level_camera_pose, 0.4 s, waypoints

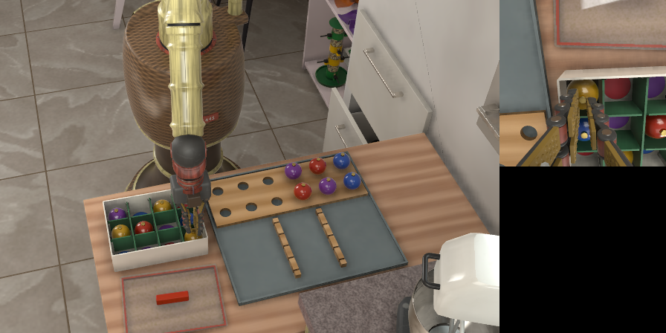R -105 1475 1172, 1 100 0, -97 1 -25, 10. Base. Camera 1557, 2 73 68, 100 -3 0
R474869543501600500403501475010 B500500500

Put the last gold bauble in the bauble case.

R474871543500600500403500475025
